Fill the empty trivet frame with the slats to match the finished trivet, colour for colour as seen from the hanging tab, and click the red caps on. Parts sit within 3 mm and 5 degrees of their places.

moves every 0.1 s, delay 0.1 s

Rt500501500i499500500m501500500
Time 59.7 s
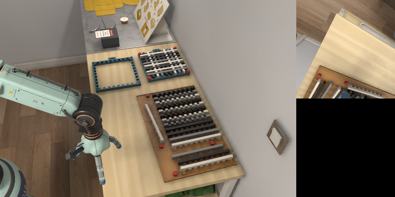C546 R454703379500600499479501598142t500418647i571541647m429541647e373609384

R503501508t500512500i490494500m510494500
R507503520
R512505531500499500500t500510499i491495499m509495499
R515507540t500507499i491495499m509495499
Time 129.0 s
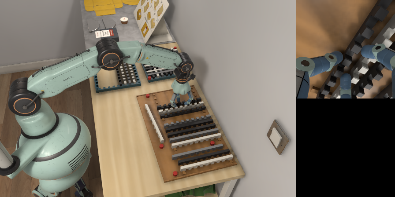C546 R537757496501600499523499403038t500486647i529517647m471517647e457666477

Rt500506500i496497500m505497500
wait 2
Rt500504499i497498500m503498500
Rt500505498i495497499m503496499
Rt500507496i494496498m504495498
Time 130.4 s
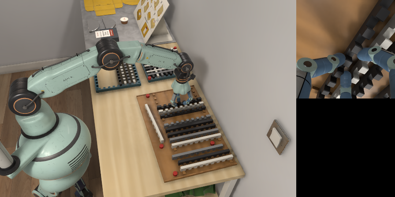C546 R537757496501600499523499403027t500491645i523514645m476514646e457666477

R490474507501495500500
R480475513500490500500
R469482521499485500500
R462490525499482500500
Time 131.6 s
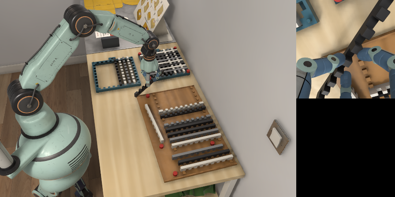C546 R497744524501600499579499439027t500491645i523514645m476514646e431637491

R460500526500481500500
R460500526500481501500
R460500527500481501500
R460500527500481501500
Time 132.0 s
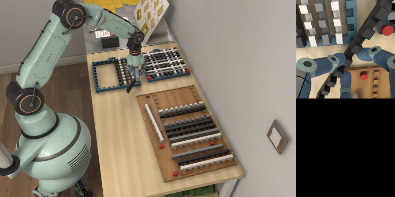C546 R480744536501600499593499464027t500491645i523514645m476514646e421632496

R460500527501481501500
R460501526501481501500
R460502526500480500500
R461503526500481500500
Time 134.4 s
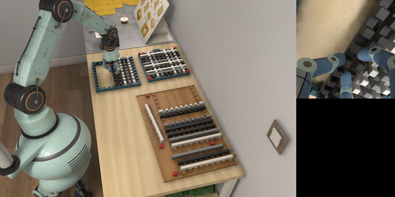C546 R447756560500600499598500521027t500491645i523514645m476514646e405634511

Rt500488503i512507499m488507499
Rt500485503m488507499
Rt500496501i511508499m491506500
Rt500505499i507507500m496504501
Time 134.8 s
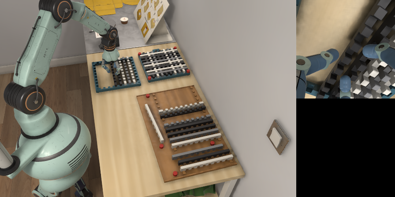C546 R447756560500600499598500521049t500478648i532518644m467518645e405634511

Rt500508499i502506502m502502503
Rt500506499i493501503m509499503
Ri490497503m512500503
Ri488495502m515500501
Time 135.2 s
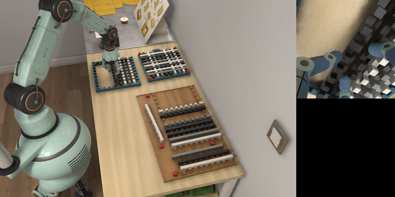C546 R447755560501600499598499520045t500486647i536523647m469517648e405634511

Ri489495501m516500498
Rm513502495
Rm501507496
R500501498m492503498
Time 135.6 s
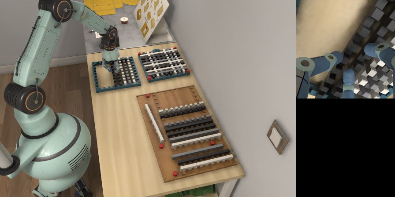C546 R447755560501600500598499521035t500486647i533520649m484517645e405634511

R501491496m488500501
R504481493499502500500m491498502
R517478483499508500500
R529483472499514500500
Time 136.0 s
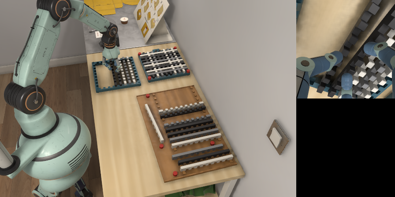C546 R449750559501600500598499519042t500486647i536519650m473518645e404632509

R538489463499517500500i483499497
R543494457499519501500
R544498456499521501500i476501498
R541499461499520500500m499500500
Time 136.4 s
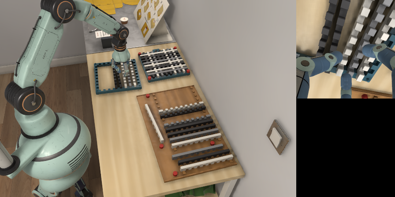C546 R465745543500600500600500494038t500486647i528519648m472517646e411628501

R541499462499519499500
R541499463499518499500m499500501
R543500462500519499500
R542501462500519499500
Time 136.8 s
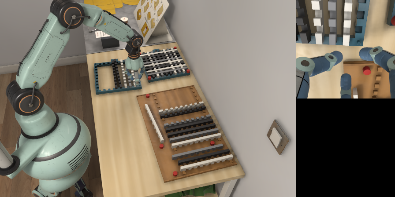C546 R482745526500600500594500466036t500486647i524518648m471517646e421629493

R541500462499519499500
R540500463499518500500
R541500463500518500500
R542500462500518499500
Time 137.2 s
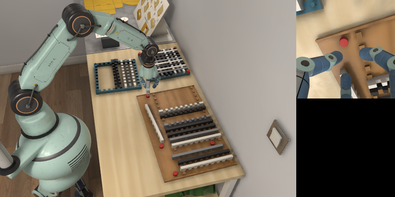C546 R500745509500600500580500441036t500486647i524517648m471517647e431633485

R541500462500518499500
R541500463500518499500
R541500463500518499500
R541501463500518499500
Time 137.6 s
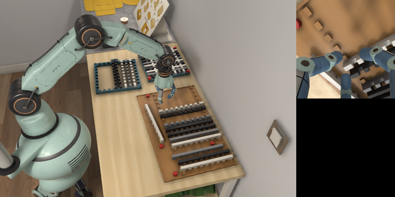C546 R518745492500600500561500421036t500486647i524517648m471517647e442640476

R541502462499518500500
R541503463499518500500
R539504465500518499500
R534506469500515499500
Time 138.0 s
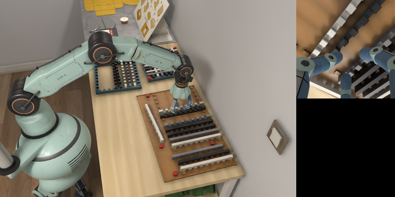C546 R535746475500600500537500407036t500486647i524517648m471517647e453652467

R524512478500511499500
R514516488500506499500
R506511496
hold
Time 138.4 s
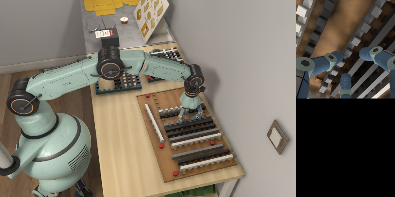C546 R544751467500600500524500403036t500486647i524517648m471517647e460664461

hold
hold
Ri499497500
Ri503499500
Ri504500499
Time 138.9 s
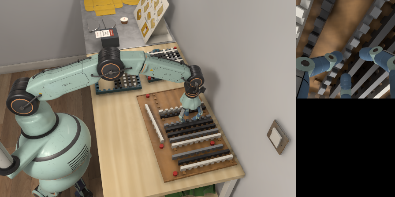C546 R544751467501600500524499403036t500486647i524517648m471517647e460665461

Ri505501499
hold
hold
hold
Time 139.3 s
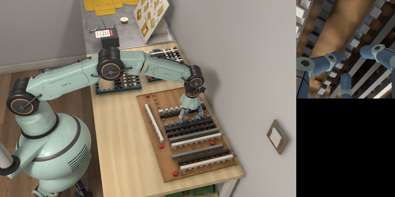C546 R544751467501600500524499403038t500486647i529517647m471517647e460665461

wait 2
R499505499500500501500
R499510498
R500511499
R500510500
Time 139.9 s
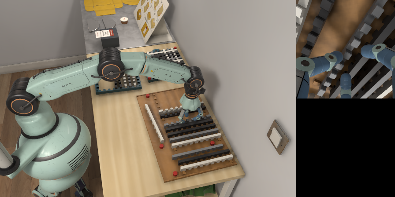C546 R544753466500600500524500403039t500486647i529517647m471517647e461666460

R500508500
R500506500
hold
R500500500500501500500
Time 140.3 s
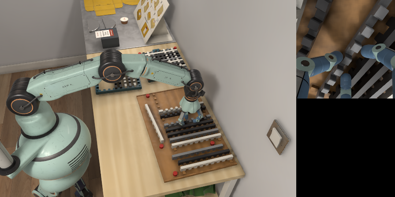C546 R544757466500600500524500403039t500486647i529517647m471517647e461668460

hold
R500500500500500500500
Rt500506500i495497500m505497500
hold
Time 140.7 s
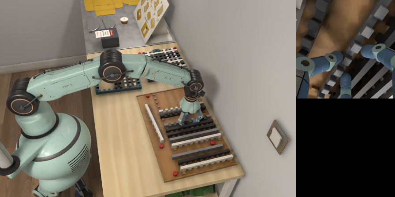C546 R544757466500600500523500403039t500486647i529517647m471517647e461668460

hold
Rt500504499i497498500m502498500
Rt500506497i497497499m503497499
Rt500508496i496496499m503496499
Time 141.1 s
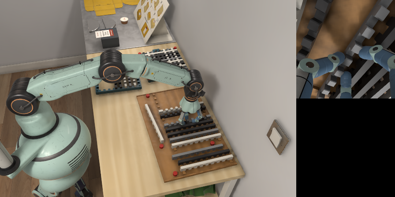C546 R544757467500600500523500403031t500490648i525515647m475515647e461668460

Rt500509495i496496499m504495498
Rt500510494i495495498m504494497
Ri496494498
hold
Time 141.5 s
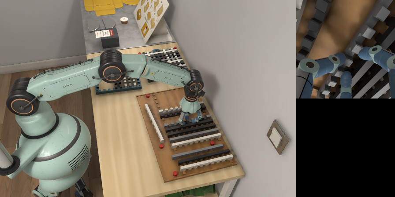C546 R544757466500600500523500403028t500492647i524515647m475515647e461668460

hold
R500490500
R498480501
R490474507500496500500
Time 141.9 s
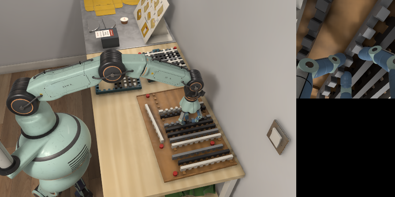C546 R544756466500600500523500403028t500492646i524515647m475515646e461668460

R481475515500492500500
R470480525500488500500
R463489531500485501500
R459495534500483501500
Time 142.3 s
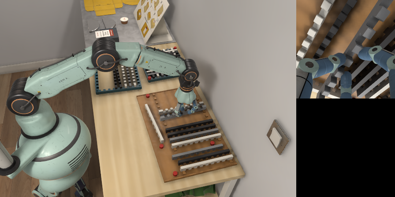C546 R536746473501600500534500406028t500492646i524515647m475515646e455654464

R458498534500483500500
R458499534500483500500
R458499534500483501500
R459500534500483501500
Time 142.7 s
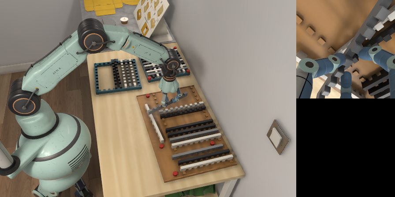C546 R519744488501600500557499418028t500492646i524515647m475515646e443640473

R459500534500483501500
R459499534500483501500
R459499534500483500500
R458500534501483500500
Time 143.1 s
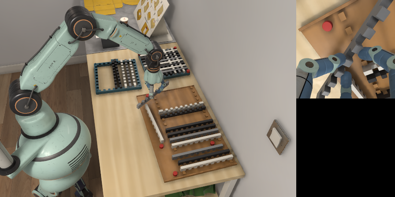C546 R501744503500600499576499435028t500492646i524515647m475515646e433632481

R458500534501483501500
R458500534500483501500
R459500534500483501500
R459500534500483501500
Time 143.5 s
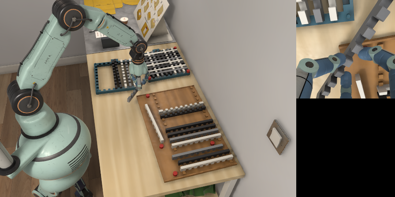C546 R483744519501600500590499457028t500492646i524515647m475515646e422627489

R460500534500484500500
R459500535501483500500
R458500534501483501500
R459501534500483501500
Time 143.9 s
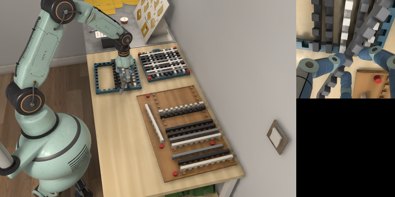C546 R465745534501600500598499481028t500492646i524515647m475515646e412625496

R460503533500483501500
R462506531500485501500
R468509526501487500500
R479515518501491500500
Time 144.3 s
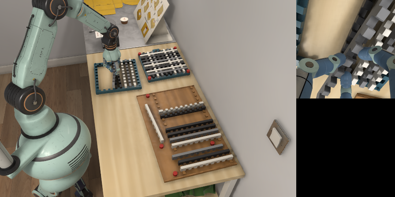C546 R448746549500600499600500506028t500492646i524515647m475515646e403625502

R491518507
R498512502500499501500
hold
hold
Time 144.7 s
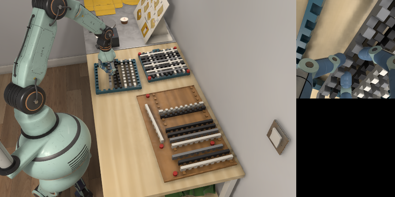C546 R442752554500600500599500514028t500492646i524515647m475515646e401629507

hold
R500503499502500497500
R500505499502499495500
R499504499501499496500
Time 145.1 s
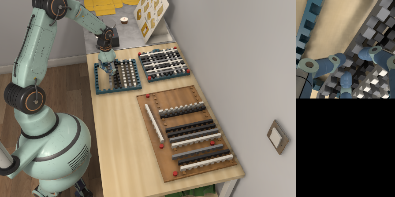C546 R443753554502600501599498514028t500492646i524515647m475515646e401628507

R500503500
R500504500
R500505500
R500504500
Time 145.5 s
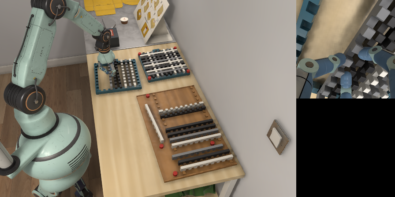C546 R443754554505600502599495515028t500492646i524515647m475515646e400628507

R500504500
hold
hold
hold
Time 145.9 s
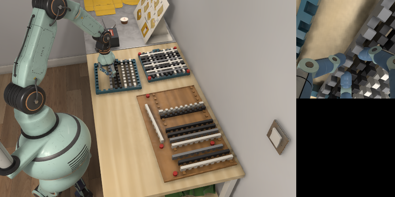C546 R443756554505600502599495515028t500492646i523515646m475515646e401629508

R499499500
R498499500
R499500499
R501500498
R501500499
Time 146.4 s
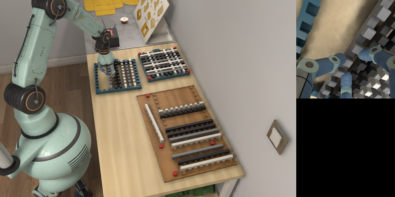C546 R442756553505600502599495515028t500492646i523515646m476515646e401629508

R500501500
hold
hold
hold
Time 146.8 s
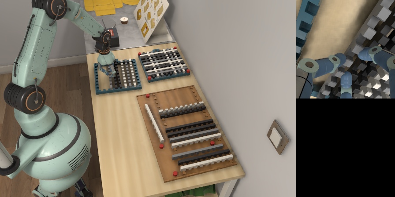C546 R442756553505600502599495515028t500492646i524515647m476515646e401629508

Rt500493500i508505500m491505500
Rt500490499i512507499m488507499
Rt500488499i512507499m488507499
Rt500497501m495503500
Rt500504501i502503501m503499501
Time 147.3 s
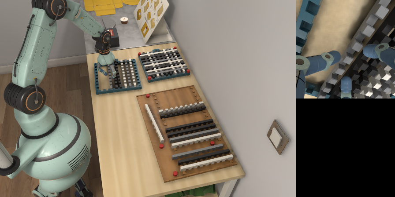C546 R442756553505600502599495515050t500481645i533519645m465521645e401629508

Rt500507501i496501503m506497501
Ri490499503
Ri488500503m507496500
Ri485499500m503498500
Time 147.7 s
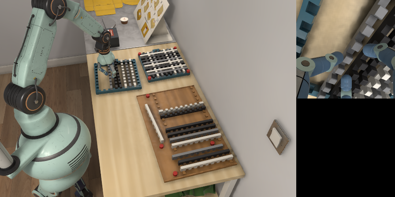C546 R442756553505600502599495515040t500488646i530518648m470519646e401629508

R500500500i488499498m501499500
Ri495500496m499501500
Ri506501497
Ri510501499
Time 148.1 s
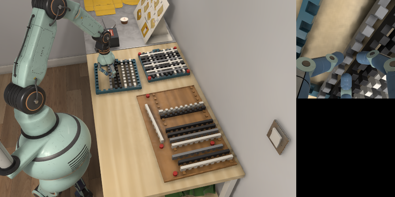C546 R442756553505600502599495515031t500488646i517517646m472518646e401629508

R500497500i509501501m499500500
R501487499i506500501
R506479496500502500500
R518480488501508500500t500499500
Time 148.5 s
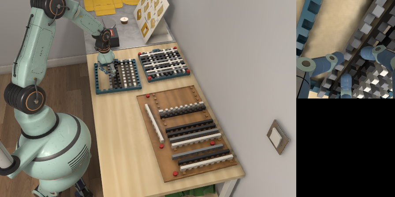C546 R443752553505600502599495515037t500488646i528518646m471518646e400628507

R530485481501513501500
R538490476500516501500m500499500
R541493475500517501500t500499500i501499500
R541496475500518501500
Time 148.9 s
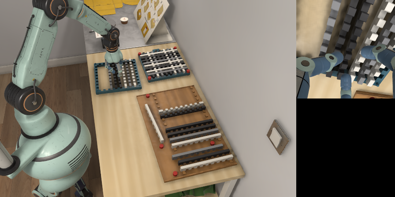C546 R458746543504600502600496492038t500487646i529517646m471517646e407625499

R541498474500518501500
R542500473500518500500
R542500473500518500500
R541500474500518500500
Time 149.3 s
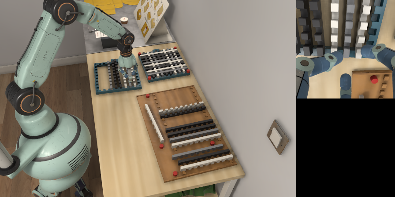C546 R474745532503600501595497468038t500487646i529517646m471517646e414627495

R540500475500518500500
R540500475500518500500
R541500474500518500500
R542500474500518500500
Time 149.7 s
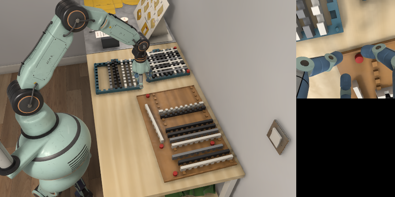C546 R494745519502600501580499440038t500487646i529517646m471517646e428632488

R541500474500517500500
R541500474500518500500
R541500474500518500500
R541501474499517500500
